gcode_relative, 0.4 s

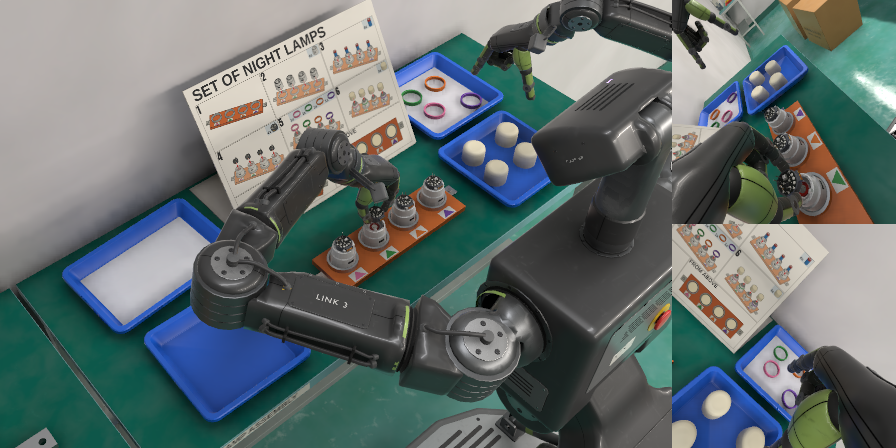R 433 -309 171, -1 0 -100, 98 18 -1, 72, tips 15 -12 123, 15 106 124, 6 43 74, -10 40 66, -21 39 60. L 402 36 87, -1 0 -100, -1 100 0, 13, tips 15 -27 124, 15 -67 125, 7 -45 63, -10 -42 56, -22 -41 51. Base. Camera -256 712 1106, 50 -44 -75, -66 -75 0

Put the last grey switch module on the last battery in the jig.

T1 G91 G1 X0.0 Y0.0 Z0.0 A0.0 B0.0 C0.0 S71.6
T2 G91 G1 X-0.5 Y2.5 Z-8.1 A0.0 B0.1 C-2.6 S0.0
